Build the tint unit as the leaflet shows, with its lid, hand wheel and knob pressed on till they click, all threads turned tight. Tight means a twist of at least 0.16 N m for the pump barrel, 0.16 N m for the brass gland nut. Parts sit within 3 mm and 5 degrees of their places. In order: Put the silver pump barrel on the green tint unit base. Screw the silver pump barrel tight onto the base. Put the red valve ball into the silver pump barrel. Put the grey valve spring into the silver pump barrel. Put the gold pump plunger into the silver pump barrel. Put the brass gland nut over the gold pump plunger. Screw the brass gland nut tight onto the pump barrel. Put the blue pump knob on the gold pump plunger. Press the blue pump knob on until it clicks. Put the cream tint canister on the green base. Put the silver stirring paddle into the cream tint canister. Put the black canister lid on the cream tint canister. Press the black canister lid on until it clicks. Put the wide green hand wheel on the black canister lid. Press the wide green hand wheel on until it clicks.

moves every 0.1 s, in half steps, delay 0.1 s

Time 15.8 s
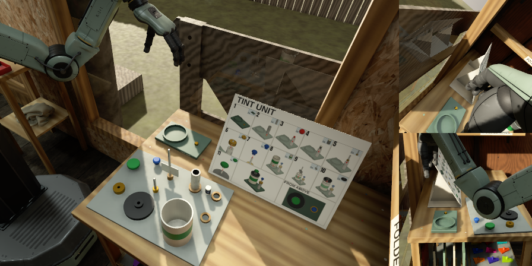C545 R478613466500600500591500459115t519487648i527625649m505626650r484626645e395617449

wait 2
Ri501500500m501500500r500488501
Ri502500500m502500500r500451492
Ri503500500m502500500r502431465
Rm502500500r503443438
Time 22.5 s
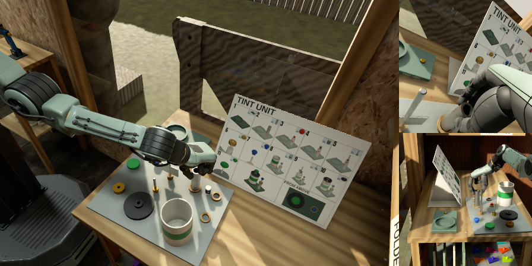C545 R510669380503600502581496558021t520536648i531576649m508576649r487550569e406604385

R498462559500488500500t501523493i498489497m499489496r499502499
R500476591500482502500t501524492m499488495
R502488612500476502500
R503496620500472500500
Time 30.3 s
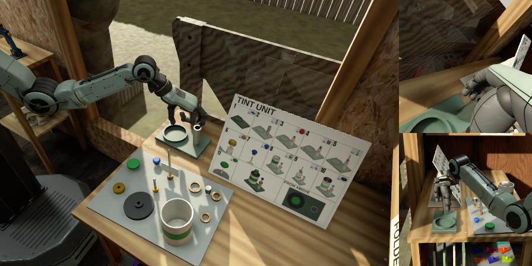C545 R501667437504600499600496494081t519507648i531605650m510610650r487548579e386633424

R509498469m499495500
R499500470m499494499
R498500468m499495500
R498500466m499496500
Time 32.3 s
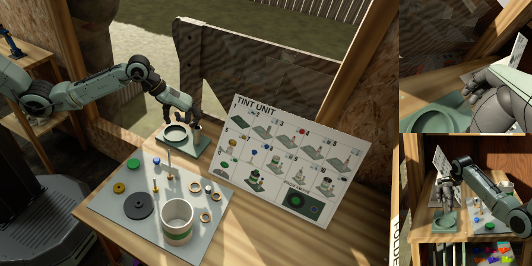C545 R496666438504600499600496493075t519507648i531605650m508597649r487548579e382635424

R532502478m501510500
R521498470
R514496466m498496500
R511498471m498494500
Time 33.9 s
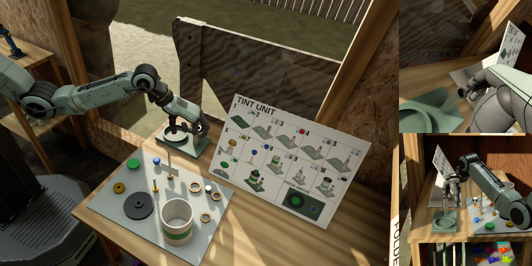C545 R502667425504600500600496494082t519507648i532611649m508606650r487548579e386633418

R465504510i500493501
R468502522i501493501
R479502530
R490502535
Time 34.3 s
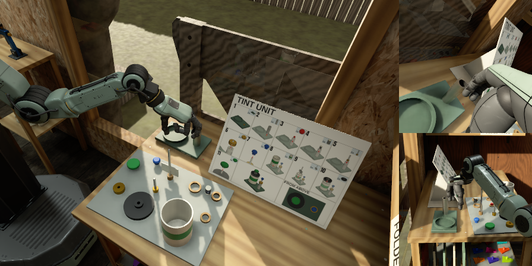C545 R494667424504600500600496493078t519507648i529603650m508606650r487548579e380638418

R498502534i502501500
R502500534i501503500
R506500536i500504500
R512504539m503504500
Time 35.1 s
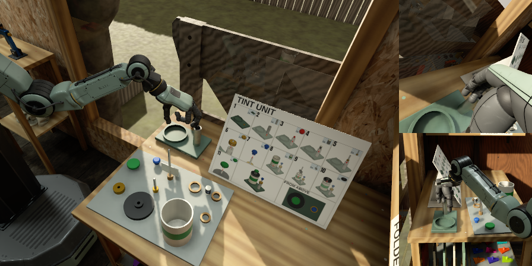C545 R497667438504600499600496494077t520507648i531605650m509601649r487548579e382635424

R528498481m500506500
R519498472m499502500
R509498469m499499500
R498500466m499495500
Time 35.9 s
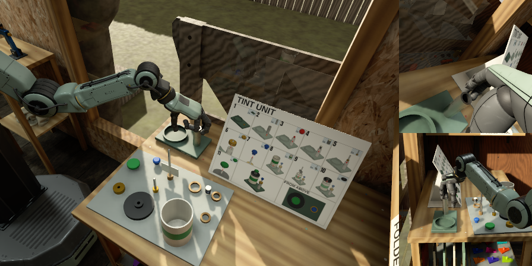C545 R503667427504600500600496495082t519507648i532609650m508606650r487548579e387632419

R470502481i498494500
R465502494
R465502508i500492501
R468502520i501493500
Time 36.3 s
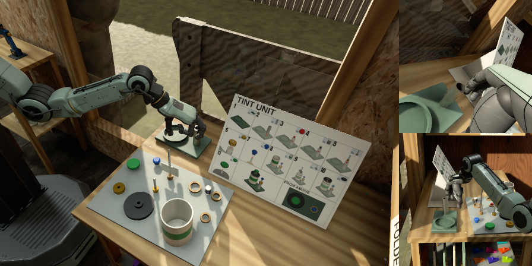C545 R498667422504600500600496494081t519507648i529609649m508605650r487548579e383636417

R479502530i502496500
R490502537
R498500536i502501500
R502500536i501503500
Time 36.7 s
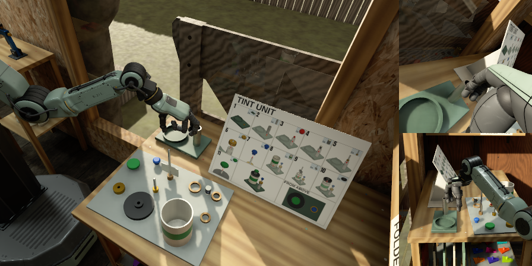C545 R493668427504600500600496494077t519507648i530601650m508605650r487548579e379638419

R500500540i500504500
R503502546m502505500
R519504542m503507501
R535504526m502507501
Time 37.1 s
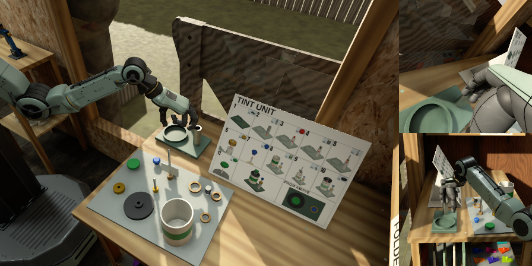C545 R492667434504600500600496493077t519507648i531605650m507601649r487548579e379638423

R543502507
R543498491m500500499
R536496478m499498499
R525496467m499498500
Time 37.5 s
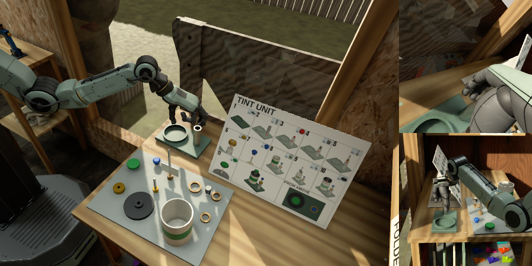C545 R501668438503600500600497494080t520507648i531605650m509608650r487548579e387632424

R512498462500500498500
R502498464
R498500478
hold
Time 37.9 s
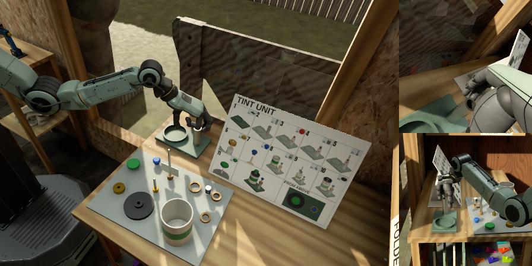C545 R505667431504600499600496494080t519507648i531605650m508606650r487548579e389631421

hold
hold
R506502497500482500500t500503500i500497500m500498500
R513504494500464500500t500506500i500494500m500495500
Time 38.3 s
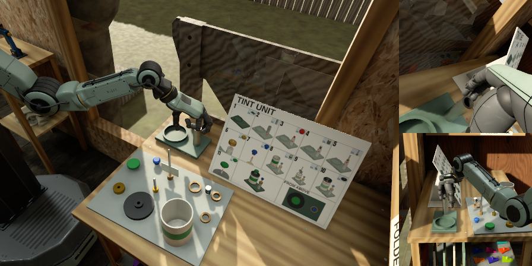C545 R505667430504600499600496494080t519507648i531605650m508606650r487548579e389631420

R519506492500458500500t500509500i500491500m500492500
R517508494500458500500t500510500i500490500m500490500
R516506500502458500500t500511500i500489500m500489500
R516504502502458500500t500510500i500489500m500489500
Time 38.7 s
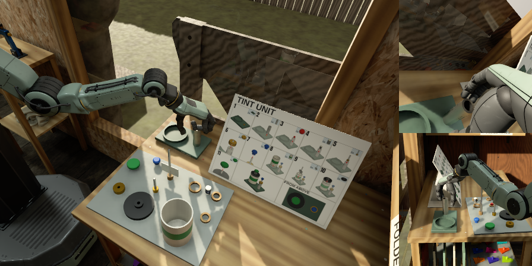C545 R508669429503600500597497524062t520516648i531596650m508597650r487548579e393627416

R512502503500458500500t500509500i500494500m500489500
R508502503500462500500t500503500i500496500m500495500
R504502502502476500500t500502500i500497500m500497500
Rt500503500
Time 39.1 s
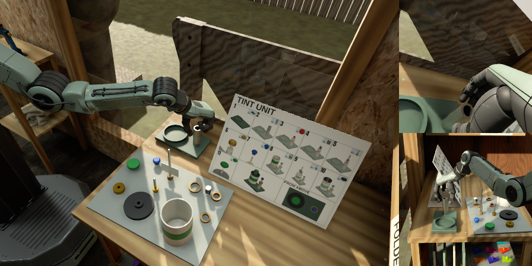C545 R511670430503600501585497553040t520526649i531586650m508584650r487548579e401619412

Rt500508499i499497500m500495499r500500499
Rt499500500i500499500m500499500r500500501
Rt500501500i500498500m500499500r500500501
Rt500498500i500496500m500497500
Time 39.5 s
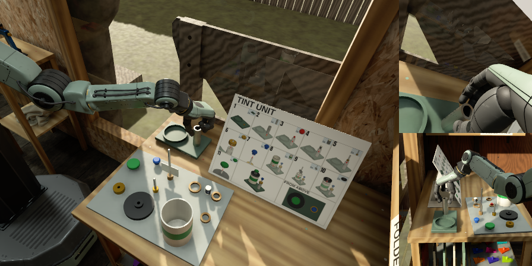C545 R511670430503600502583496556033t519530648i531582650m508582650r487548580e401618411

Rt500499500m500495500
R500500500500502500500i500496500m500495500
R500500500500504500500t500501500i500498500m500499500
R500500500500510500500t501515497i499494498m500495497r500500498
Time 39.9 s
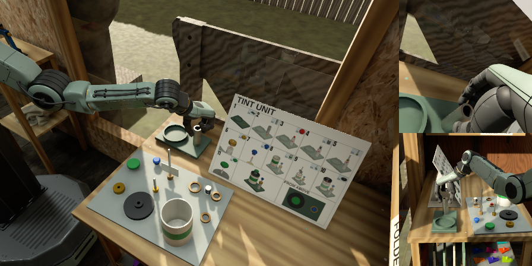C545 R511670430503600502583496555029t519529648i530578650m508577650r487548580e401618411

R500500500500518500500t500501500i500499500m500499500r500500499
R500500500498534500500t500504500i500499500m500499500
R500500500498552500500t503524493i499489497m500490496r500500498
R500500502500558500500t506543482i497479492m499481491r500500496
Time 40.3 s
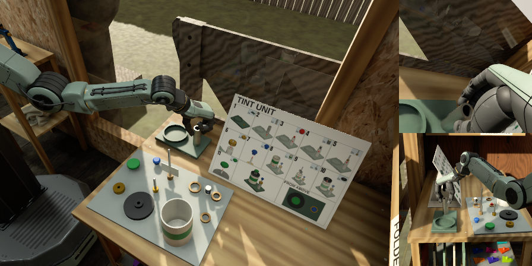C545 R511670429503600501593497537024t519533648i530576649m508575649r487549579e399621413

R500500502500558498500t508547477i497477490m499479489
R502498502500558498500t508544480i497477491m499479490r500500497
R502498502500560500500t508540482i497479492m499480491r500500497
R502498502498560500500t508535486i496483494m498483493r500500497
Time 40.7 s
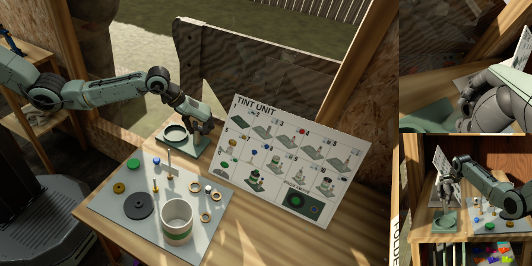C545 R511670429503600500600497493019t517536648i532573649m510574649r487549574e394626419

R502500502498560500500t508530489i496486495m497486494r500501497
R502500502500562500500t507523493i496490497m498489496r500501497
R502500500500562498500t507516496i497492498m499492498r500501497
R502500500498556500500t506513497i498494498m500494498r500501497
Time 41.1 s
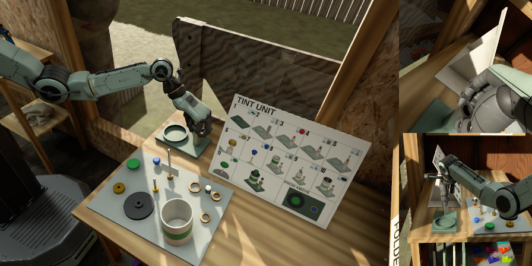C545 R511670429503600499586497449020t518535648i531574649m508574649r487550570e396623427

R502500502498544500500t505512497i499494498m499496498
R502500502498524500500t504511497i499495498r499502499
R502500502498508500500t504515496i499493498m500495498
R502498500500502500500t505520494i499490497m500492497
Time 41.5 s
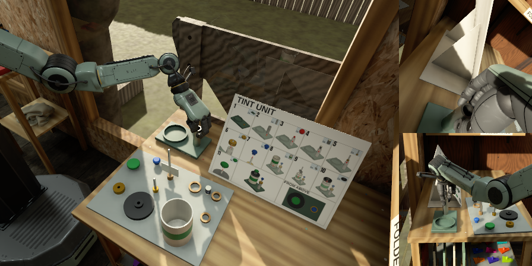C545 R511670429503600497569496428021t519534648i530575649m507573649r486551568e401617432

Rt505526492i498487496m500489496
Rt505526492
Rt504521494i498490497m500492497
Rt501507499i500497499m500497499
R502500500500498500500t500499500i501500500m500501500
R502500500500490500500i500501500
R502500502500482500500t500500499i500501500m500501500
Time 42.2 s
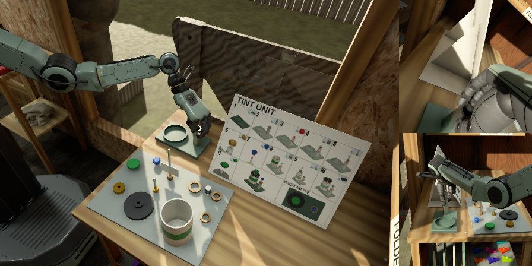C545 R511670429503600497569496428022t519533649i531575650m508573649r486552568e401616432

R500500502500462500500t500500499i500501500m500501500
R500500500500444500500t500498500i500503500m500503500
R500500498500438500500t500496500i500504500m500504499
R500500498500436500500
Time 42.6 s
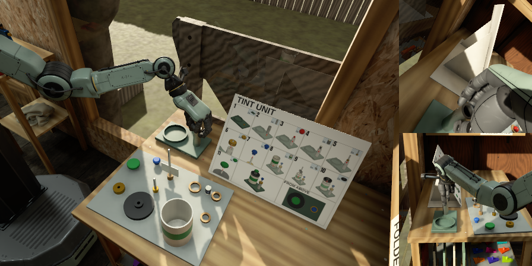C545 R511670430503600498587496450026t519531648i531577650m508576650r486552568e396623428

R500500500502438500500t500499500i500504500m500505500r500498504
R500500500502440500500r501497507
R500500498500440500500t500501501r501497508
R500500498500440500500i500501500m500501501r500499506
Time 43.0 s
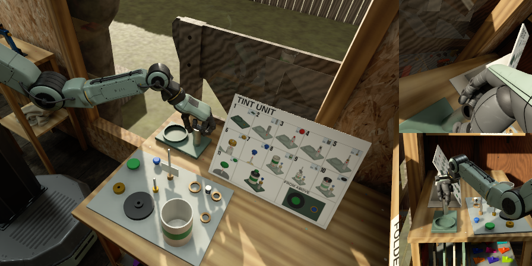C545 R511670430504600499600496496034t519528648i531582650m508582649r486550572e394626420

R500500498502440502500r500500505
R500500500502442502500r500500503
R500500500502450502500
R500500498502460500500
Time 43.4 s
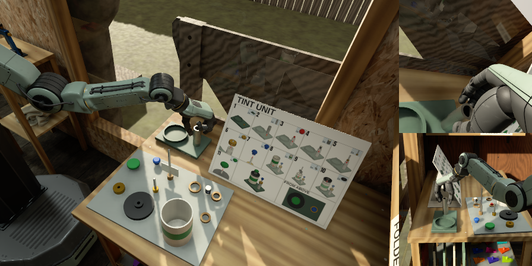C545 R511670430504600500591497541035t519529649i531582650m508583650r487549579e398622414

R500500498502478500500
hold
R498500500
R498498500500500500500
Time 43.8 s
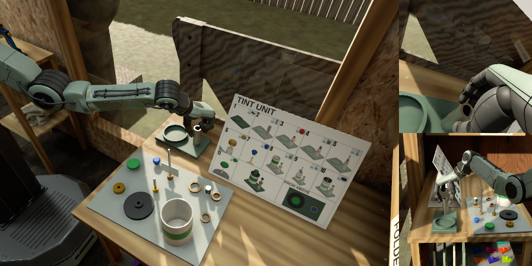C545 R511670430503600502582496557035t519529649i531582650m508583650r487548579e401618411

R500500500
hold
Rt500503500i500499500m500498500
Rt500506500i500496500m500495500
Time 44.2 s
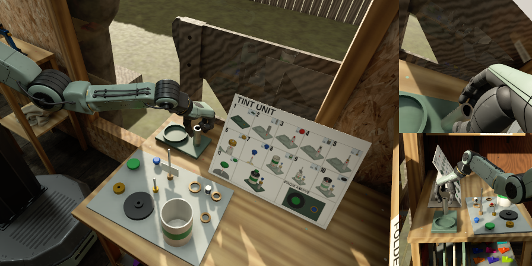C545 R511670430503600502582496557035t519529649i531582650m508583650r487548579e401618411

Rt500506500m500495500
Rt500502500i500496500m500495500
Rt500500499i500496500m500495500
R500500502500502500500i500496500m500495500
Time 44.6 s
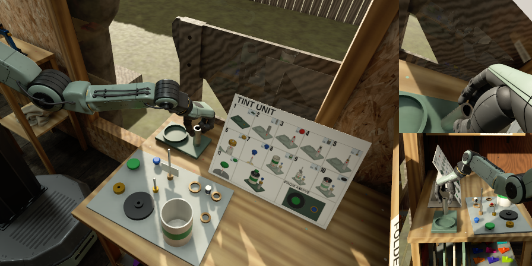C545 R511670430503600502582496557026t519533649i531578650m508576650r487548579e401618411

Ri500495500m500495500
Ri500495500m500500499
R498500500500504500500t500501500i500498500m500501499
R498500498500510500500t501511498i499497499m500494498r500500499
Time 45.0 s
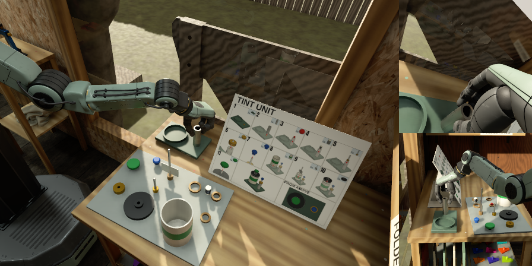C545 R511670430504600502583496556024t519531648i531574650m508574650r487548579e401618411

R500500498500518500500t502519495i498493497m500489496r500500496
R500500500500534500500t503519495i498491497m500488496
R500500500500552500500t502519495i498490497m499488496r500500496
R500500500500558500500t503520495r500500497
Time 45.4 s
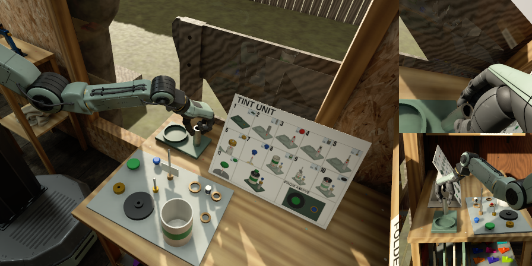C545 R511670430504600501590496542021t519534648i531573650m509573650r487549576e398622413

R500500500500558500500t504523493i498489496m499487494r500500497
R500500500498560500500t505526492i498488496m499485493r500501497
R500500498498560500500t507527492m499484493r500501497
R500500498500560500500t509527491r500501497
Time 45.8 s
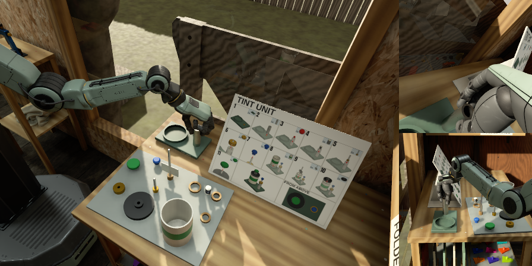C545 R511670430504600499600496493019t514534648i531571649m508573650r487549571e394626420

R500500498500562500500r500501497
R500500498498564500500
R500500500498564500500t512526492i497488495r500502498
R500498502500556500500
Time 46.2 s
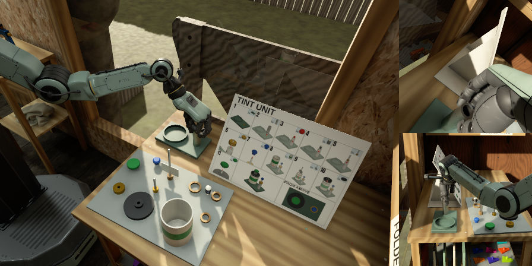C545 R511670429503600498586496449018t513535648i532572650m507572650r487550568e396623427

R500498502500544500500t514527492i497487495m500487494
R500498502498526500500
Rt515527492i496486495
hold
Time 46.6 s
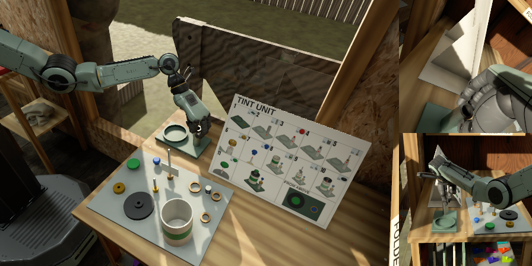C545 R511670429503600497569496428017t513535648i532573650m508570649r487552567e401617432

Rt516527492
R502498504502504500500
R502498504502520500500t517527491
R503498506500536500500
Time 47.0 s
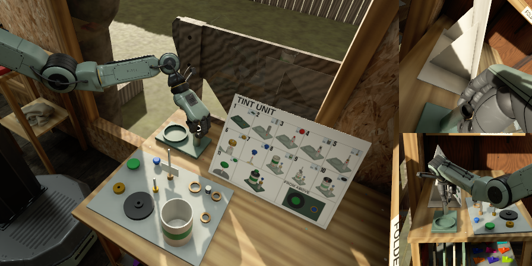C545 R511670429503600497566496425017t513535648i531573650m508569649r487552567e401616432

R505498506500526500500
R505498508t519527491i497484494m499490495
R505498508502502500500
hold
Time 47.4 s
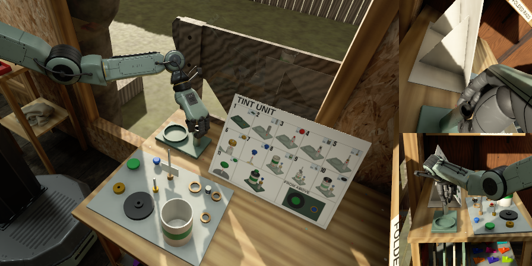C545 R510670429502600496555496417016t513536647i531573650m508568649r487552567e405610434

Rt521527491m500492496
Rt516521494i498488496m500494497
Rt506507499i499496499m500498499
R505498508502502500500t500499500i499500500m499500500
Ri499501500m500501500
Rt501499500i500501500
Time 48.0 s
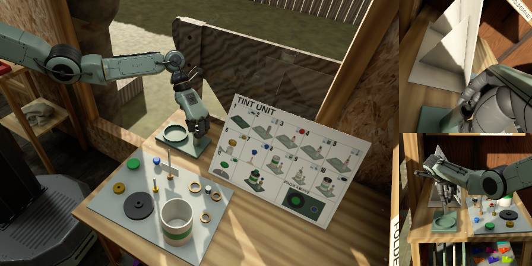C545 R511670429502600496554496416018t511535648i531574650m507569649r487552567e406609434

Ri500501500m500501500
Rt502498500i500503500m500502500
Rt504494500i500507499m500508499r500498504
R502496504t507492501i500508500m501513500r500497507
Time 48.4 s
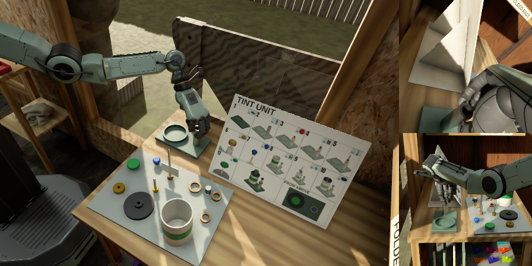C545 R511670429502600496554496416023t511533648i531576650m507572649r487552567e406609435

R500478502t506495501i500505500m501513500r500497508
R500456500t504500501m501505501r500499507
R500450500r500500505
R500456500t501502500r500500503
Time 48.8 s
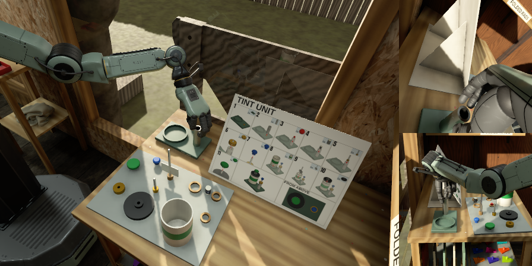C545 R511666430502600497554496416040t518526649i531583650m508586649r487548575e406609435

R500474500r500500502
R500492500t500501500
hold
hold
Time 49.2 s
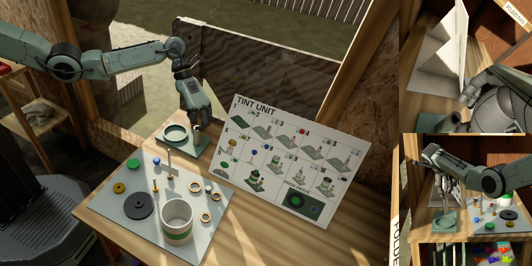C545 R511659429502600497554496416036t519528649i531583650m509584650r487549580e406608435

Rt500499500i499502501m500499500
Rt500490502i498513503m499490496
Rt500476502i496527502m498477475
Rt500466499i494534498m499471453
Rt500470497i493527496m500482452
